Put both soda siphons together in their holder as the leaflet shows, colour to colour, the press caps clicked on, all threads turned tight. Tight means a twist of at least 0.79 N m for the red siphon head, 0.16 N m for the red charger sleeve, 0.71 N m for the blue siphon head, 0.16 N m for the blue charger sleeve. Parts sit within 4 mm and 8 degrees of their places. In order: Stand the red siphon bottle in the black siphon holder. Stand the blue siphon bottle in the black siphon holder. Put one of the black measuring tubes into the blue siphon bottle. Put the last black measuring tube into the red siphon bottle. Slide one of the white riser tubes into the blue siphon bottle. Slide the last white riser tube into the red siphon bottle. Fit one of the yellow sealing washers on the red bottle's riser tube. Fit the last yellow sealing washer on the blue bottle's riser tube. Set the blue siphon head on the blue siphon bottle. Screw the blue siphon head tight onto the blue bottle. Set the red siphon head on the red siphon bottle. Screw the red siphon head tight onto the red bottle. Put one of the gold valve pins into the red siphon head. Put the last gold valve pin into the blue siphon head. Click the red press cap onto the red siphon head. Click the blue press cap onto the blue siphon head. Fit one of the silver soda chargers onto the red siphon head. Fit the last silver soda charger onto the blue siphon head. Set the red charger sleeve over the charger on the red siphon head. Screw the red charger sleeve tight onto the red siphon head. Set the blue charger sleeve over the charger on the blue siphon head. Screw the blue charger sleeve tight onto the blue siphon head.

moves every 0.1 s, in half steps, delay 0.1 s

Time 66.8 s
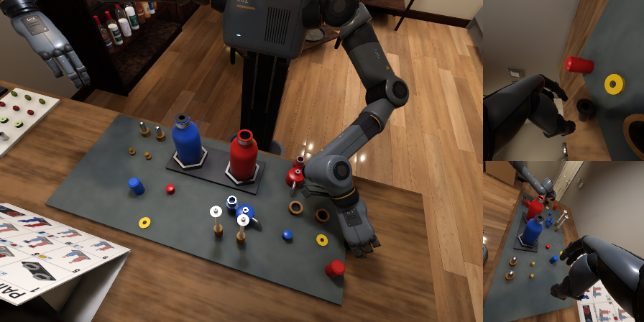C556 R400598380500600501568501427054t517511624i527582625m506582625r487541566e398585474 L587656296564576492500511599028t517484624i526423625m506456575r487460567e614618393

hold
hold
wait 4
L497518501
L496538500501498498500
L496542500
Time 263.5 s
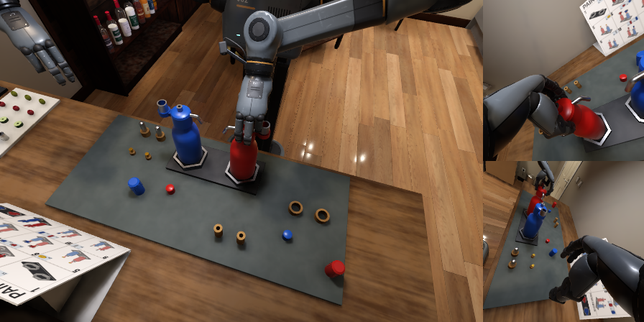C556 R389598384500600501568500426068t517504623i527589625m506589624r487540567e403555481 L508615353501600500514500599045t517485623i526423624m506423624r487459561e599541384

L501500503500560500500m500516496r500500497
L501502503500576500500e555516521
L501502503502588501500
L501500503502592501500r500499498
L499500502500586500500
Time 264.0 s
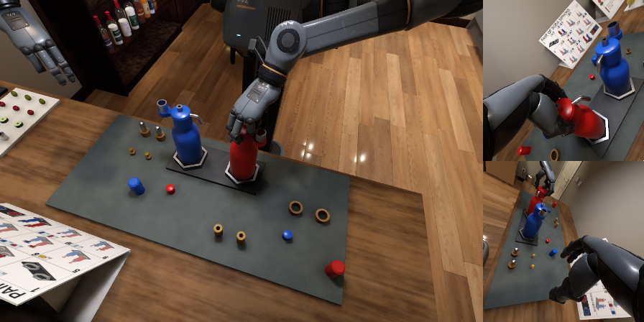C556 R389598384500600501568500426068t517504623i527589625m506589624r487540567e403555481 L508615353501600501577499563045t517485623i526423624m506423624r487459558e612546389

L500500500500580500500
L500502500500578500500r500498499e498522487
L499500502500580500500e497554471
L501500503500582500500e487568461
L502500501501590498500
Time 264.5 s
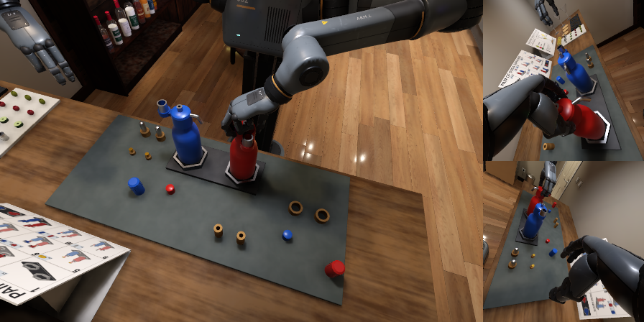C556 R389598384500600501568500426068t517504623i527589625m506589624r487540567e403555481 L508615354501600500600499494045t517485623i526423624m506423625r486457556e612555384

L502500501501596498500
L499500502501600498500
L499500502500600500500e424532460
L502500501501600498500
L502500501501600498500e411520472
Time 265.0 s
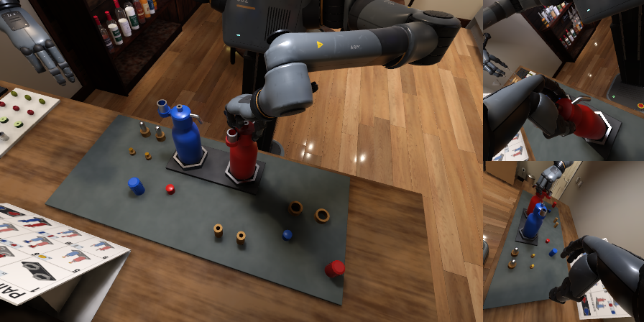C556 R389598384500600501568500426068t517504623i527589625m506589624r487540567e403555481 L509615353500600500564500423045t517485624i526423624m506423625r486457556e600564375

L499500502499592497500e415506481
L499500502499582497500e425494491
L502500501499566497500
L502500501499550497500
L502500501499530497500
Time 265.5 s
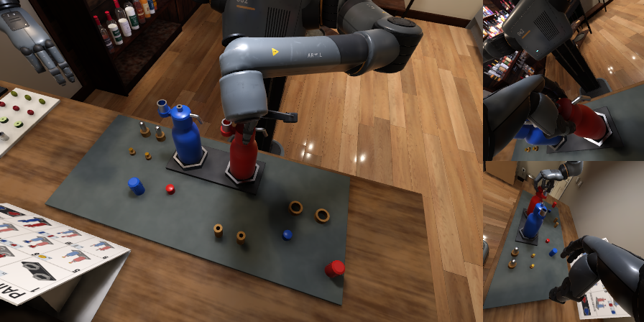C556 R389598384500600501568500426068t517504623i527589625m506589624r487540567e403556481 L509615353500600501495501400045t517485624i526423624m506424625r486457556e580566371

hold
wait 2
Lt501475495i499512498m500512497
Lt500490499i500505500m500505499
Lt500501500i500499500m500499500
Lt500501500i500499500m500499500
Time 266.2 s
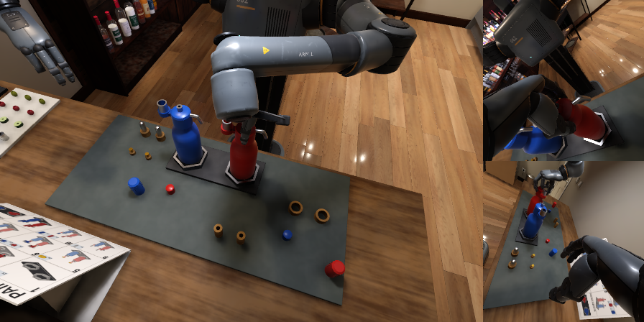C556 R389598384500600501568500426068t517504623i527589625m506589624r487540567e403556481 L509615353501600500487500401047t517486624i526423625m506423625r486457556e577567371

Lt500501500i500498500m500498500
Lt500501500i500498500m500498500
Lt500504500i500495500m500495500r500501501
Lt500509500i501490500m500491500r500501505
Lt500507500i501492500r500501505
Lt500503500r500501505
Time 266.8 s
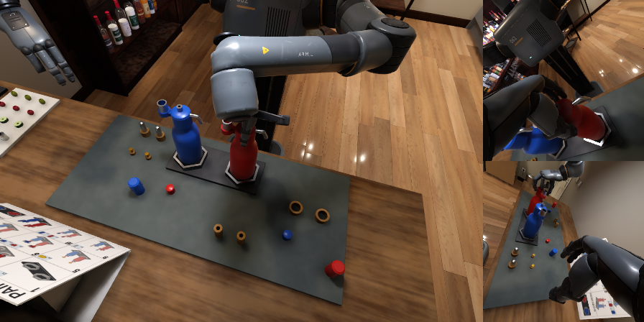C556 R389598384500600501568500426068t517504623i527589625m506589624r487540567e403556481 L509615353501600500487500401063t517494624i527415625m506415625r487458559e577567371

L500498500r500501505
L500486500r500501505
L500470500r500501504
L502456501
L502450501e497472505
